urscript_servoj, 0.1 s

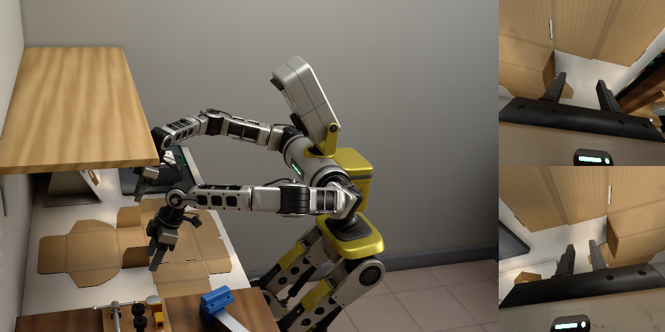R joints 100 23 -92 70 85 -80 48, 610 -116 876, 35 4 -94, 1 100 5, 27. L joints 117 34 -123 71 109 -63 30, 613 245 875, 34 -5 -94, 1 100 -5, 57. Torso joints 238. Base. Camera 784 1537 1779, -28 -86 -43, -96 28 7
servoj([1.7494, 0.4012, -1.6017, 1.2136, 1.4805, -1.3899, 0.8446]) # right
rq_move(191) # right
servoj([2.0483, 0.6000, -2.1505, 1.2408, 1.9094, -1.1063, 0.5306]) # left
rq_move(122) # left
set_torso([0.238])
set_base([0.000, 0.000, 0.0000])

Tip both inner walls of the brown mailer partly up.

servoj([1.7372, 0.5513, -1.6002, 1.4236, 1.5209, -1.4378, 0.9007]) # right
rq_move(99) # right
servoj([2.0784, 0.7464, -2.1530, 1.4108, 1.8780, -1.1606, 0.5530]) # left
rq_move(34) # left
set_base([0.000, 0.000, -0.0002])
